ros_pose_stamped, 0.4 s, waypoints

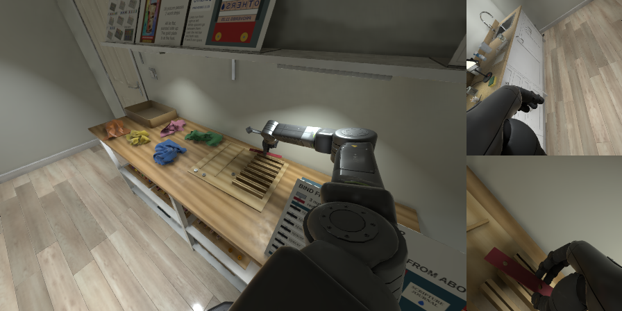R 435 -668 91, 1 1 -100, 46 -89 -1, 18, tips 15 30 124, 24 63 125, 6 63 125, -10 42 56, -22 42 51. L 275 380 344, 0 0 -100, -87 -50 0, 96, tips 15 12 123, 21 -106 124, 4 -106 125, -13 -107 122, -28 -104 102. Base. Head -43 39. Camera 52 -60 622, 57 -53 -62, -68 -73 0
right_pose: {position: {x: 0.4352, y: -0.6680, z: 0.0909}, orientation: {x: -0.972, y: -0.235, z: -0.006, w: 0.004}}
right_gripper: {position: 0.0176}
right_thumb: {thumb_x: 0.0152, thumb_y: 0.0301, thumb_z: 0.1243}
right_index: {index_x: 0.0243, index_y: 0.0627, index_z: 0.1251}
right_middle: {middle_x: 0.0061, middle_y: 0.0626, middle_z: 0.1254}
right_ring: {ring_x: -0.0101, ring_y: 0.0421, ring_z: 0.0562}
right_little: {little_x: -0.0218, little_y: 0.0419, little_z: 0.0509}
left_pose: {position: {x: 0.2749, y: 0.3802, z: 0.3442}, orientation: {x: -0.866, y: 0.500, z: -0.001, w: 0.002}}
left_gripper: {position: 0.0960}
left_thumb: {thumb_x: 0.0151, thumb_y: 0.0120, thumb_z: 0.1231}
left_index: {index_x: 0.0211, index_y: -0.1057, index_z: 0.1242}
left_middle: {middle_x: 0.0040, middle_y: -0.1062, middle_z: 0.1253}
left_ring: {ring_x: -0.0125, ring_y: -0.1069, ring_z: 0.1215}
left_little: {little_x: -0.0281, little_y: -0.1044, little_z: 0.1022}
base: {forward: 0.0000, left: 0.0000, turn_left: 0.000}
head: {pan: -0.753, tilt: 0.673}

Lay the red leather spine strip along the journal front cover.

right_pose: {position: {x: 0.3857, y: -0.6573, z: 0.0973}, orientation: {x: -0.940, y: -0.342, z: -0.006, w: 0.004}}
right_gripper: {position: 0.0028}
right_thumb: {thumb_x: 0.0161, thumb_y: 0.0418, thumb_z: 0.1213}
right_index: {index_x: 0.0230, index_y: 0.0578, index_z: 0.1236}
right_middle: {middle_x: 0.0064, middle_y: 0.0567, middle_z: 0.1232}
right_ring: {ring_x: -0.0102, ring_y: 0.0424, ring_z: 0.0560}
right_little: {little_x: -0.0215, little_y: 0.0419, little_z: 0.0509}
left_pose: {position: {x: 0.2753, y: 0.3803, z: 0.3441}, orientation: {x: -0.866, y: 0.500, z: 0.000, w: 0.001}}
head: {pan: -0.751, tilt: 0.672}
